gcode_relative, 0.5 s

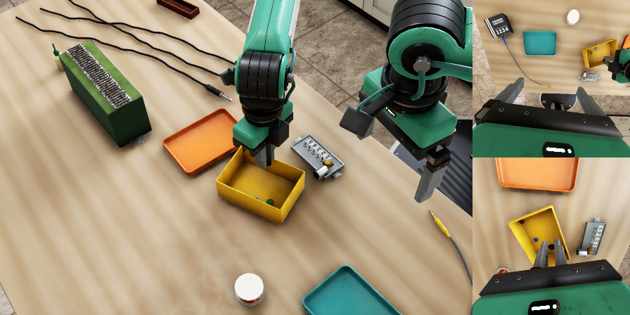R 724 -13 79, 1 1 -100, -94 -35 -1, 13. L 667 234 308, 0 0 -100, 0 -100 0, 110. Camera 1021 541 886, -25 -57 -79, -88 47 -7

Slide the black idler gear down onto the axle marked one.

T1 G91 G1 X-71.5 Y7.2 Z-5.9 A-0.3 B0.5 C-10.5 S8.6
T2 G91 G1 X0.0 Y-0.1 Z0.0
